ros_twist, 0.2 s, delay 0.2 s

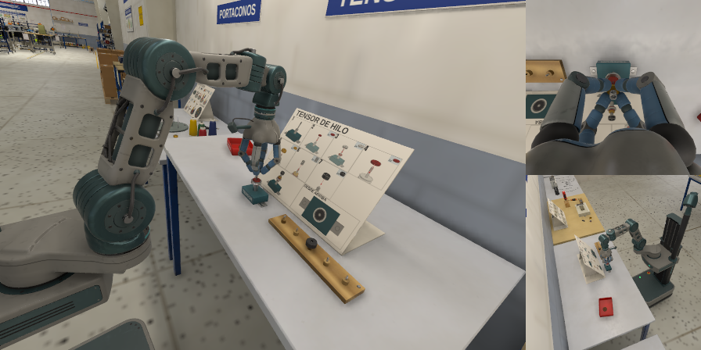R 586 -52 104, 0 0 -100, 80 61 0, 16, tips 0 -18 155, 17 0 155, 0 17 155, -17 0 155. Base. Camera 141 -557 415, 61 66 -44, 77 -63 12

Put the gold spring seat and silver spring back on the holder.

twist: {linear: {x: 0.000, y: 0.000, z: -0.013}, angular: {x: 0.00, y: 0.00, z: 0.00}}
gripper: {position: 0.001}
thumb: {thumb_x: 0.000, thumb_y: 0.000, thumb_z: 0.000}
index: {index_x: 0.000, index_y: 0.000, index_z: 0.000}
middle: {middle_x: 0.000, middle_y: 0.000, middle_z: 0.000}
ring: {ring_x: 0.000, ring_y: 0.000, ring_z: 0.000}
cmd_vel: {linear: {x: 0.000, y: 0.000}, angular: {z: 0.00}}
